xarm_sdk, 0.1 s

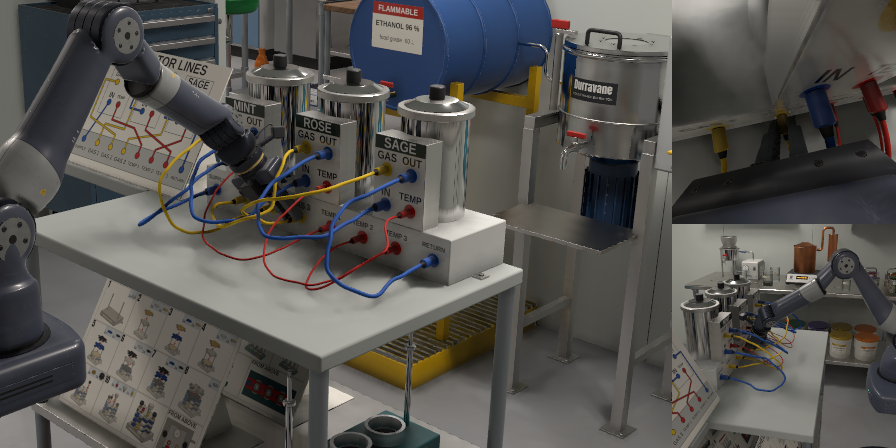R 694 -3 49, 51 -33 -79, -1 -93 38, 13. Base. Camera -716 -1407 703, 70 64 -32, 68 -73 2
arm.set_servo_cartesian([693.5, -3.4, 48.5, 154.6, -28.5, 12.4])
arm.set_gripper_position(104)
base.move(0.0, 0.0, 0.0)

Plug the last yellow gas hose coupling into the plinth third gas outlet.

arm.set_servo_cartesian([693.8, -3.5, 49.2, 154.3, -29.3, 12.7])
arm.set_gripper_position(3)
